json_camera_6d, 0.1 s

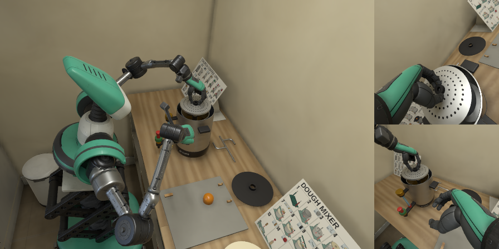R -43 49 1038, -40 30 87, 86 -22 47, 31, tips 15 24 125, 24 69 126, 6 70 126, -10 40 66, -22 39 60. L 47 -117 1270, -5 77 64, -100 -8 1, 20, tips 15 -27 124, 24 -62 126, 6 -62 125, -10 -43 56, -22 -42 51. Base. Camera 1034, 6 -77 -64
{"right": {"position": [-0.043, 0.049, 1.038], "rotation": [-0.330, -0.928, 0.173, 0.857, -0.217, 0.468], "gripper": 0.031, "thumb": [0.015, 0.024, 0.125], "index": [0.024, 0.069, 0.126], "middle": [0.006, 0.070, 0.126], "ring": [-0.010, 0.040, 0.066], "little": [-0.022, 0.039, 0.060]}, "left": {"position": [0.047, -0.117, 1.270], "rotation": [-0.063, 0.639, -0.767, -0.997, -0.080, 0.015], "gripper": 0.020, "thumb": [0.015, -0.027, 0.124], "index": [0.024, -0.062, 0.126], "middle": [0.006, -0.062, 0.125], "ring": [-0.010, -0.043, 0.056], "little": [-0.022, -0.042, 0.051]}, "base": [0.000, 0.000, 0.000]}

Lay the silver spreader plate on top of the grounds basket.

{"right": {"position": [-0.044, 0.048, 1.039], "rotation": [-0.330, -0.928, 0.175, 0.857, -0.216, 0.468], "gripper": 0.030, "thumb": [0.015, 0.024, 0.125], "index": [0.024, 0.069, 0.126], "middle": [0.006, 0.069, 0.126], "ring": [-0.010, 0.040, 0.065], "little": [-0.021, 0.039, 0.060]}, "left": {"position": [0.046, -0.113, 1.275], "rotation": [-0.063, 0.637, -0.768, -0.997, -0.077, 0.017], "gripper": 0.006, "thumb": [0.017, -0.042, 0.121], "index": [0.023, -0.052, 0.123], "middle": [0.006, -0.057, 0.123], "ring": [-0.011, -0.043, 0.056], "little": [-0.021, -0.041, 0.052]}, "base": [0.000, 0.000, 0.000]}
